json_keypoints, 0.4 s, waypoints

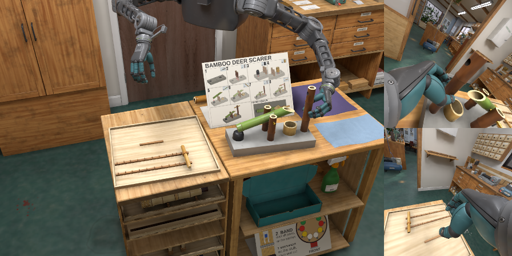R 679 65 1037, 6 31 -95, 100 5 8, 48, tips 15 15 124, 21 78 126, 4 78 125, -13 79 121. L 350 645 872, 72 -57 -40, -62 -79 1, 26, tips 15 -27 125, 23 -68 125, 6 -68 125, -10 -44 55. Base. Camera 1784 930 1786, -70 -42 -58, -51 86 -2
{"right": {"points": [672.1, 27.7, 1151.4, 645.4, 63.1, 1034.9, 712.9, 66.4, 1040.1], "thumb": [15.1, 15.2, 124.4], "index": [21.4, 78.0, 125.6], "middle": [4.2, 77.9, 125.3], "ring": [-12.9, 78.8, 121.4]}, "left": {"points": [263.6, 713.4, 919.7, 335.4, 626.9, 871.7, 364.0, 663.3, 871.3], "thumb": [14.6, -26.8, 124.6], "index": [23.1, -67.7, 125.4], "middle": [6.3, -68.4, 125.3], "ring": [-9.9, -43.5, 55.2]}, "base": [0.0, 0.0, 0.000]}

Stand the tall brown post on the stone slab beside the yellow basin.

{"right": {"points": [672.0, 27.6, 1151.4, 645.4, 62.9, 1034.8, 712.6, 66.2, 1040.0], "thumb": [15.2, 14.7, 124.4], "index": [21.4, 77.8, 125.6], "middle": [4.2, 77.8, 125.2], "ring": [-12.8, 79.0, 121.4]}, "left": {"points": [263.5, 713.2, 919.0, 333.7, 624.8, 871.0, 365.3, 665.0, 870.4], "thumb": [14.9, -23.3, 124.6], "index": [23.4, -71.0, 125.7], "middle": [6.6, -71.7, 125.6], "ring": [-9.9, -43.6, 55.3]}, "base": [-0.1, 0.0, 0.000]}
